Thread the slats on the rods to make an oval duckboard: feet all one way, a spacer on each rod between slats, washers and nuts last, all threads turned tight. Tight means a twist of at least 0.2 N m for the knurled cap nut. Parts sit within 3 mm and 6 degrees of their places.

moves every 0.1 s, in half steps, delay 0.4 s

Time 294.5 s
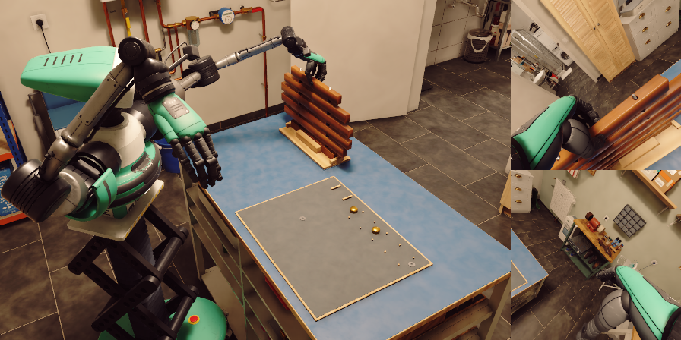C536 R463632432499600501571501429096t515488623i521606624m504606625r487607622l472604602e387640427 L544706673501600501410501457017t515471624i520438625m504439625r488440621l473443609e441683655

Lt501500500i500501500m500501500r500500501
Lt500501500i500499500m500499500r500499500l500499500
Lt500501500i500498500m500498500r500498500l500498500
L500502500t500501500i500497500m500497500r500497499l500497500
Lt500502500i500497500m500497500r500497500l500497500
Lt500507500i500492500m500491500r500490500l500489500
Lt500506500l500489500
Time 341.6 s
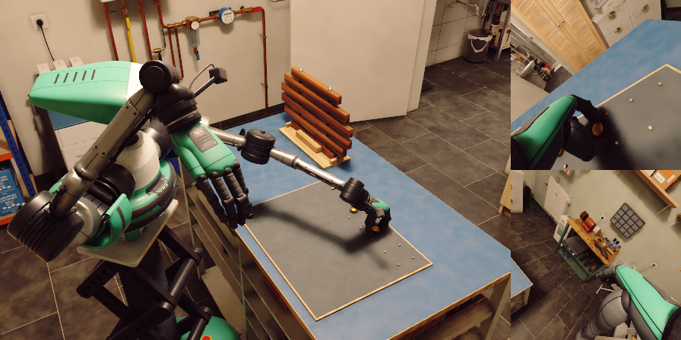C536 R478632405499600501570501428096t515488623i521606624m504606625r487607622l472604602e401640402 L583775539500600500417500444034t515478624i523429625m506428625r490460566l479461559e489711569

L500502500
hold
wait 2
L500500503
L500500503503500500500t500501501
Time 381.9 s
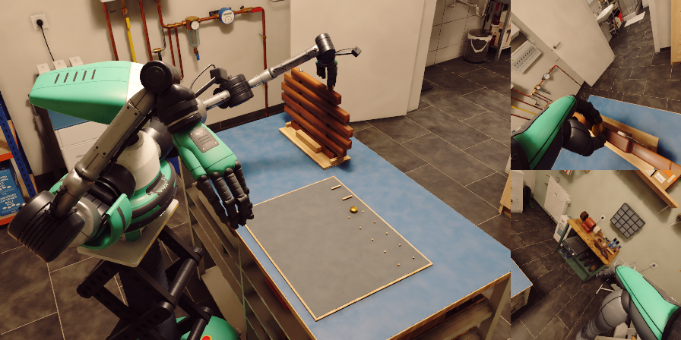C536 R478632405499600501570501428096t515488623i521606624m504606625r487607622l472604602e401640402 L556701651501600500479500402020t515470624i523436625m506434625r490460566l479461559e470686620

L501500501500614500500m500504499r500500497l500500498
L500498503500612500500r500500497l500500498e508492497
L501496504500606500500t499494498m500504499
L503496503499572499500t499498500i500501500m500501500r500500501l501500500
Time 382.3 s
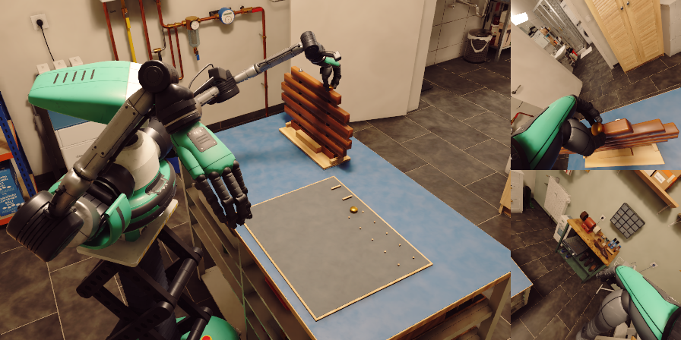C536 R477632405499600501570501428096t515488623i521606624m504606625r487607622l472604602e401640402 L555701651499600500418499443018t517468624i524437625m506435624r491460562l479460556e457685629

L503500500499528499500t499500500i499500500m500500499l500500501
L499500499499470499500t500501500i500499500m500499500
L496500499499424499500t500501500i500498500m500498500l500500501
L496500496499398499500t500501500i500498500m500498500
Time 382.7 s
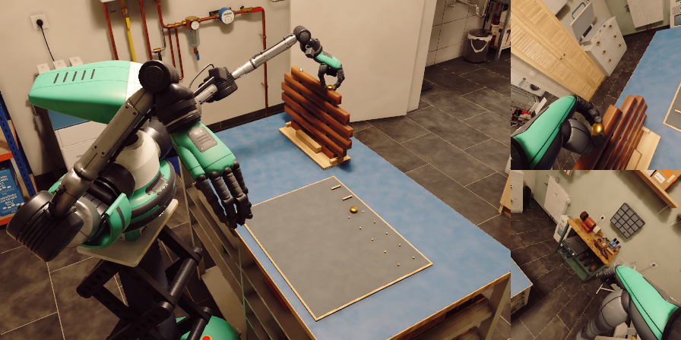C536 R477632405499600501570501428096t515488623i521606624m504606625r487607622l472604602e401640402 L555701651499600500401499515018t517468624i524437625m506434625r491460559l479460553e463683626

L500500497499390499500
L503500497499388499500i500499500
L504498499500386497500t499500500i500499500m500499501r499500505l500500504
L504496499500386497500t499498500m500503501l500500505
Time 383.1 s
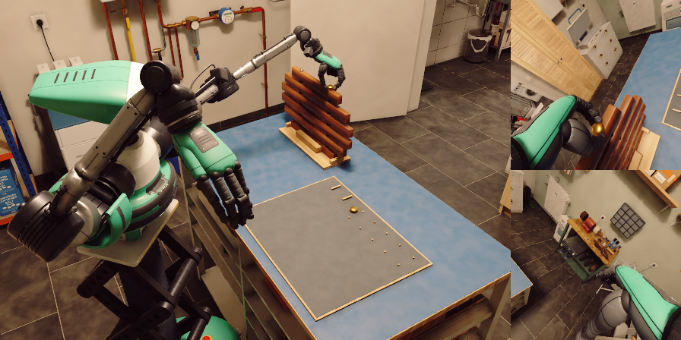C536 R477632405499600501570501428096t515488623i521606624m504606625r487607622l472604602e401640402 L555701652499600500401499486022t516471624i524435625m506433625r491460561l479460555e456683630

L503496500499388499500e586502436
L501496499500420500500t500501500i500499500m500505500r500499502
L499496499501466501500t500499499i500501500m500501499
L497500500500526503500t501494499i500503500m500502499r500499499l500500498
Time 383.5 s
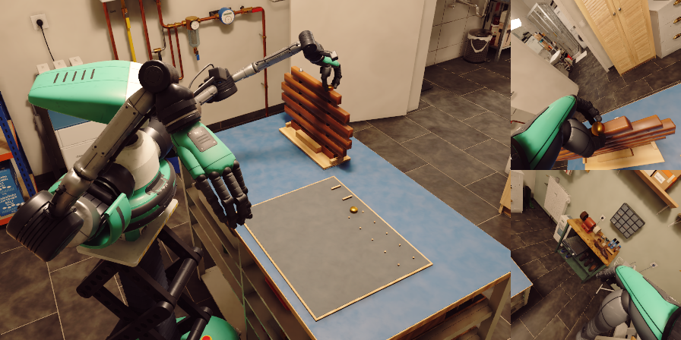C536 R478632405499600501570501428096t515488623i521606624m504606625r487607622l472604602e401640402 L555701651501600500441500419024t516471624i524433625m506431625r490461563l479461557e464686625

L497502500500576503500t501492498m500502498r500500497
L497502500500606503500t500496499m500502499l501500497
L497502500500614503500t499496499m500503499r500500497
L499502499499614501500t498495499r500500497l501499498
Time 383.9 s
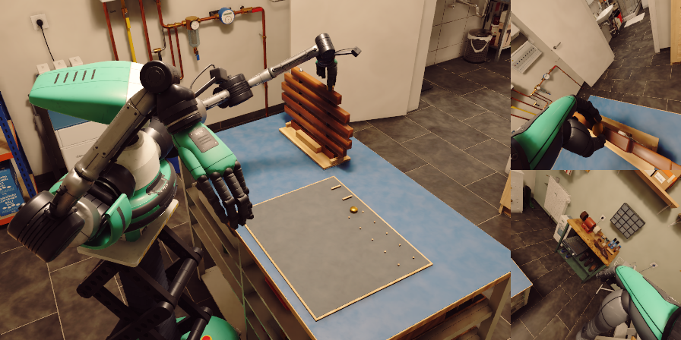C536 R478632405499600501570501428096t515488623i521606624m504606625r487607622l472604602e401640402 L555701651501600500481500402022t515471624i524433625m506434625r490460566l479460560e470686620

L500502500500614500500t498494499i499502499m500504499r500500497l500500498
L501500501499612499500t499493498i499503499r500500497l500500498
L503498506499610499500r500500497l500500498
L503498503499584499500m500505499l500499498
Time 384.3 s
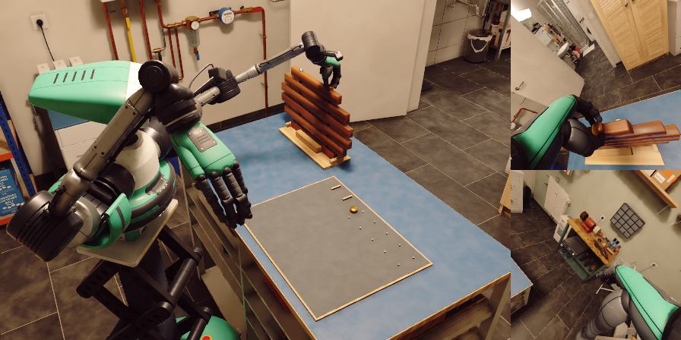C536 R477632405499600501570501428096t515488623i521606624m504606625r487607622l472604602e401640402 L555701651499600500420499439019t516468624i524435625m506434625r490460563l479460557e457684629

L503500500500542500500i500503499r500499497l500499498
hold
L499498499t498495499i500501500m500503499l500499498
Lr500498499l500499499
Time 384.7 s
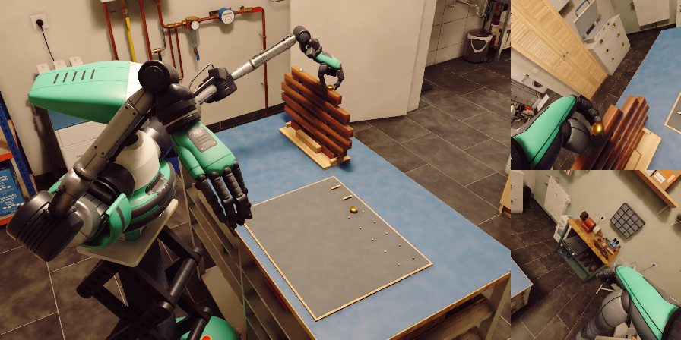C536 R477632405499600501570501428096t515488623i521606624m504606625r487607622l472604602e401640402 L555701652499600500401499513019t516468624i523435625m506434625r490460559l479460554e463684626

hold
Lr500499500
hold
L501498499
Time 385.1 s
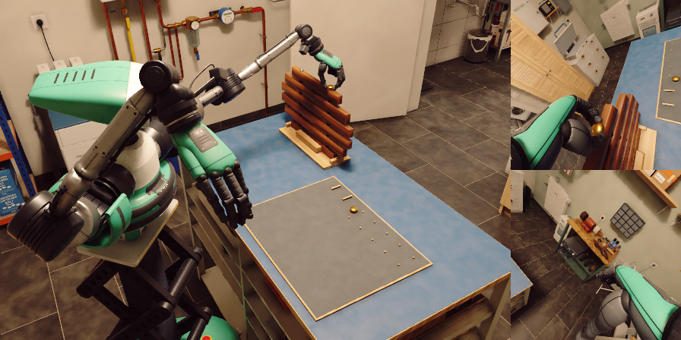C536 R477632405499600501570501428096t515488623i521606624m504606625r487607622l472604602e401640402 L555701651499600500403499523019t516469624i523435625m506435625r490459557l478459552e464684625

hold
hold
hold
L500500500499498499500t499496499m500502499
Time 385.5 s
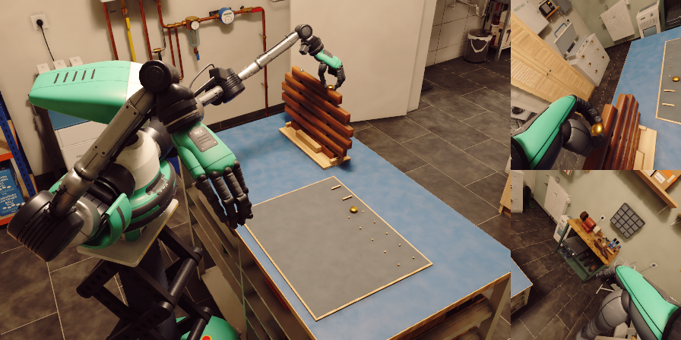C536 R478632405499600501570501428096t515488623i521606624m504606625r487607622l472604602e401640402 L555701651499600500403499523019t515469624i523435625m506435625r490458556l478458551e465684625

L500500500499488499500t500499500i500501500m500501500
L500500500500454500500t500501500i500499500m500499500
L500502497500418500500t500501500i500498500m500499500
L499502496499396499500t500502500i500497500m500498500
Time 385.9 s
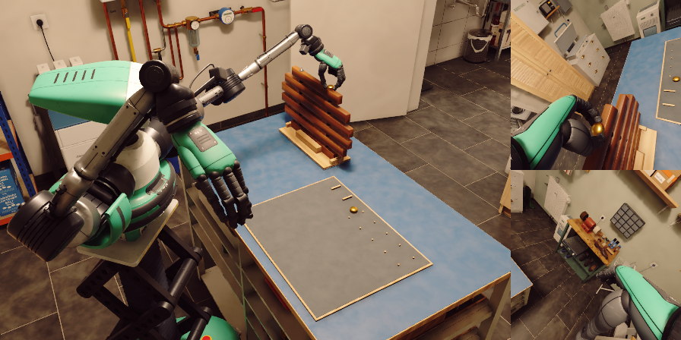C536 R478632405499600501570501428096t515488623i521606624m504606625r487607622l472604602e401640402 L555701651499600499402500522019t515469624i523436625m506435625r490458557l478458551e464684625

L499500496500390497500m500498500
L501498499500388497500i500499500e523504489
L504498499500386497500t500498500i500501500m500502500r500502510l501503508
L506496500499386499500t500497500i500504500m500505500
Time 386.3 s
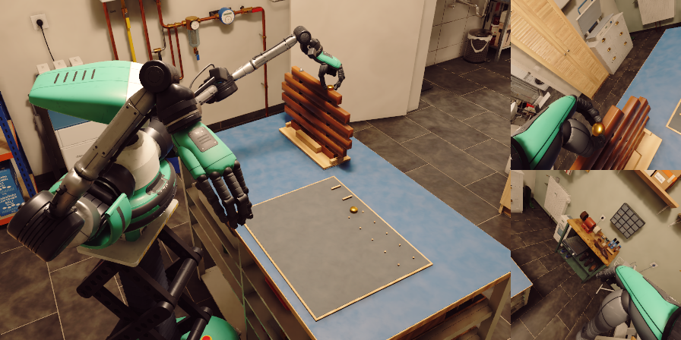C536 R477632405499600501570501428096t515488623i521606624m504606625r487607622l472604602e401640402 L555701651499600500404499473023t515471624i523434625m506433625r490458557l478458551e456684630

L503496500499390499500
L501496499500428500500t501500500i500501500m500501500
L499498499501478501500t502495499m500501499r500500499
L497500500500538503500t502491497i500502499m500504498r500500497l500499498
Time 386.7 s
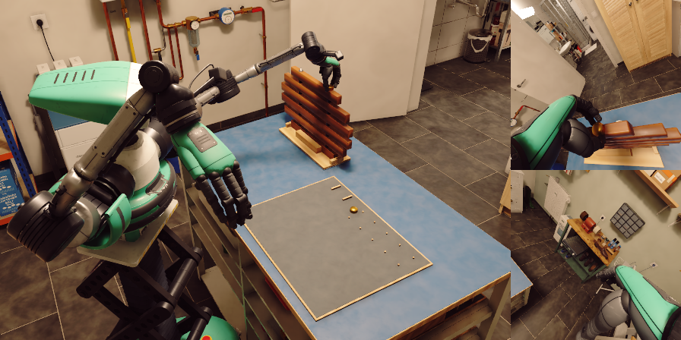C536 R477632405499600501570501428096t515488623i521606624m504606625r487607622l472604602e401640402 L555701651501600499453500412022t514471624i523434625m506434625r490460564l479461558e465686624

L497502500500584503500t501490497m500505498l501500497
L496502499500608503500t499491498i500503499m500506498r500500497l501500497
L496502499500614503500t498492498r500500497l501500498
L497502500499614501500l500500498
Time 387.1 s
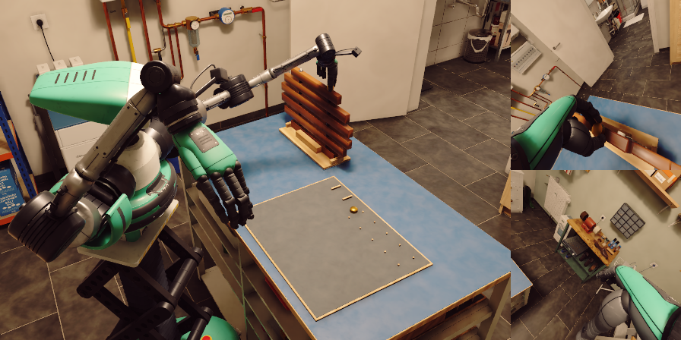C536 R478632405499600501570501428096t515488623i521606624m504606625r487607622l472604602e401640402 L556701651500600500472500404019t516469624i523435625m506434625r490460565l479461559e470686620

L501500501500614500500r500500497l500500498
L501500504500612500500l500500498e510494496
L503498506500606500500t499493499m500505499
L503498503499572499500t500497499i500501500m500502499r499500500
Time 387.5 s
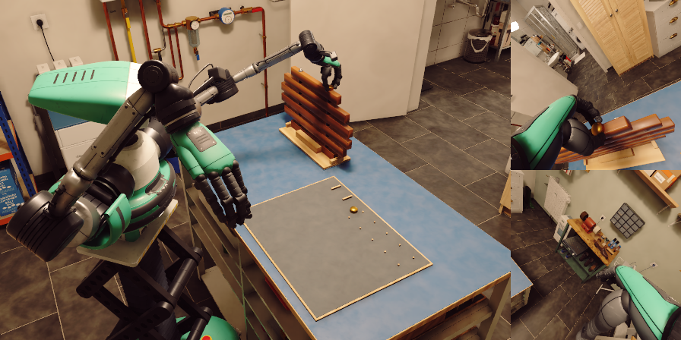C536 R477632405499600501570501428096t515488623i521606624m504606625r487607622l472604602e401640402 L555701651499600500413499451018t516468624i524436625m506435625r491460561l479461555e457685629

L501500499499528499500t500501500i500499500m500500499r500500501l500500501
L499500499499470499500m500499500
L499500499499422499500t500501500i500498500m500498500
L497500497499398499500t500501500i500498500m500497500
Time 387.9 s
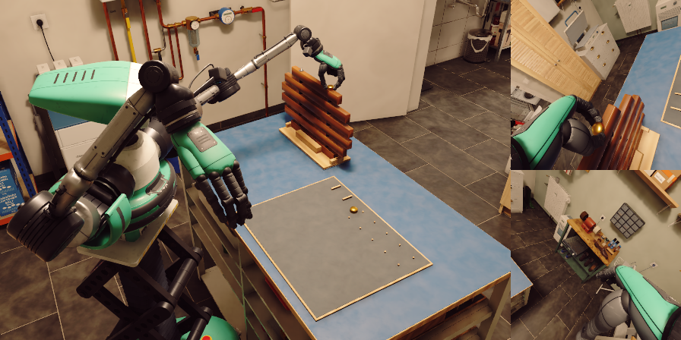C536 R478632405499600501570501428096t515488623i521606624m504606625r487607622l472604602e401640402 L555701651500600500402500519018t516469624i524436625m506435625r490460559l479461554e463684626

L501500496499390499500i500499500m500498500
L503500497499388499500
L504498499499386499500t499499500i500499501m500501500r499500505l500500504
L503496500500386497500t499498500i500503501m500505500r499500506l500500505e570508454
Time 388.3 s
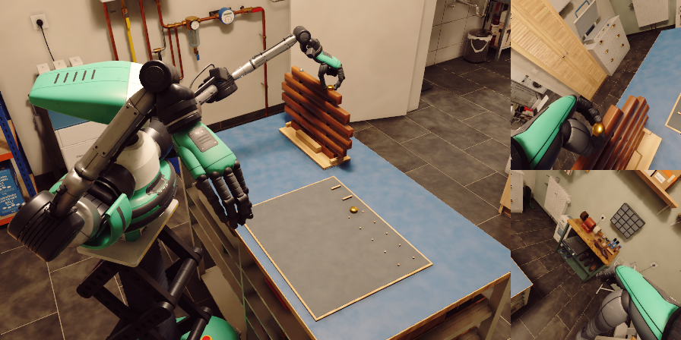C536 R477632406499600501570501428096t515488623i521606624m504606625r487607622l472604602e401640402 L555701652500600500403499476023t516471624i524434625m506433625r491460560l479461555e456684630

L503496500501388499500
L500494500500420500500t500501500i500504500m500502500
L500498497t501495499i499501499r500500499
L499500499501526501500t501490498i499503499m500502499r500500497l501500498
